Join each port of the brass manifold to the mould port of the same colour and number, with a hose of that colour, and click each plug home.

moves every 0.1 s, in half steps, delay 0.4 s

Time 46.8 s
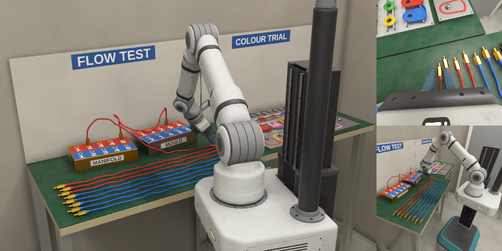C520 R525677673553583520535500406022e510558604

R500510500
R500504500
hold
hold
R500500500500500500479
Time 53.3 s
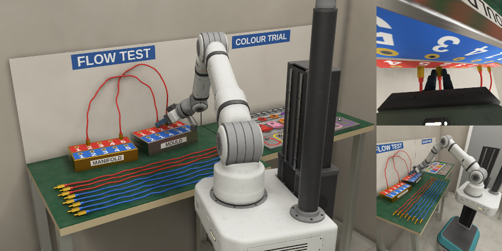C520 R464663695423554535458500409015e518565610

hold
hold
R502500499
R517496492
R540490484
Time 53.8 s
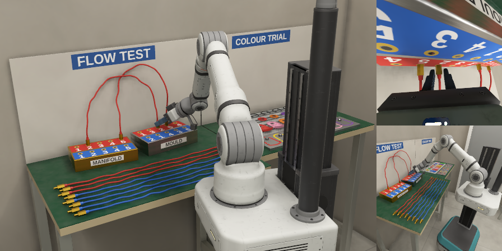C520 R464662694423554535458500409022e518565610

R566484472502498492500
R583480463501492480500
R583482463501486465500
R571488468502480449500
R561496475501476436500
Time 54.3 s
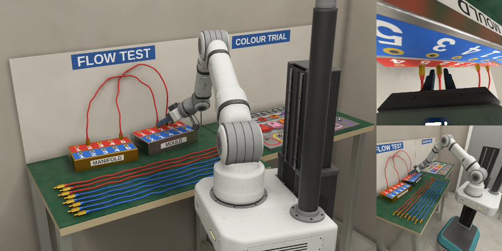C520 R467661693423554535458499409022e520563609

R554500477502474432500
R553506479504474433500
R554510477504474433500
R550512476502474432500
R549512478502474432500
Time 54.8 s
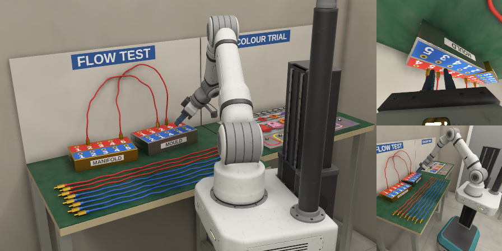C520 R487658684442577527473513405022e526550601

R548512478504476433500
R548514478503476435500
R546514477503474435500
R548516478502474432500
R548516476504474433500
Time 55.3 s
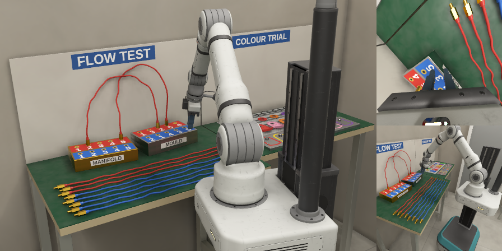C520 R501661678491597520507521402022e519545595

R553516473503476435500
R553516473504480449500
R549518474502490471500
R536512481501496488500
R519506491
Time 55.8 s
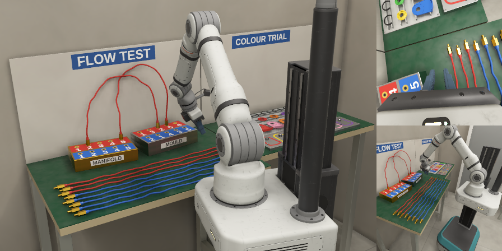C520 R514664671541587526538510408022e509547594

hold
hold
R512510508
R525520515
R534530520
